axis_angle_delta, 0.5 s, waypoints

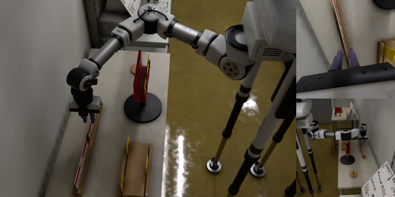R 774 121 871, -1 0 -100, -100 2 1, 20. Base. Camera 508 808 1845, 4 -64 -77, -100 -6 1

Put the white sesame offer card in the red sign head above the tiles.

position: 0.1 -1.5 -3.2; rotation: 0.96 -0.27 0.01 0.1
